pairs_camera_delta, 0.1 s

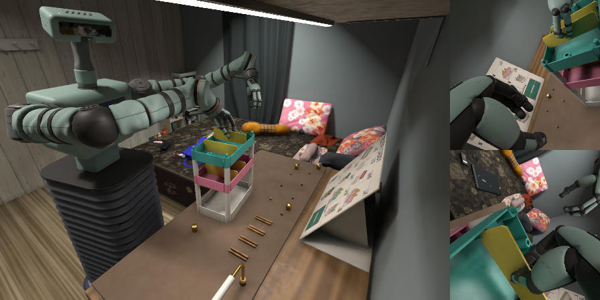R 15 -53 784, 33 89 31, 47 -44 76, 0, tips 12 33 104, 18 42 105, 1 43 104. L 122 -189 938, 5 93 36, -28 -33 90, 30, tips 13 -18 104, 18 -61 105, 3 -61 105. Base. Camera 1374, -2 -90 -44

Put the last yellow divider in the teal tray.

R: position x=+1 y=+3 z=+1 thumb thumb_x=+8 thumb_y=+41 thumb_z=-30 index index_x=-4 index_y=-31 index_z=-21 middle middle_x=+4 middle_y=-11 middle_z=-6 | L: position x=+0 y=+0 z=+0 grip=+1 thumb thumb_x=+0 thumb_y=+0 thumb_z=+0 index index_x=+0 index_y=-1 index_z=+0 middle middle_x=+0 middle_y=+0 middle_z=+0 | base forward=+0 left=+0 turn_left=+0.0
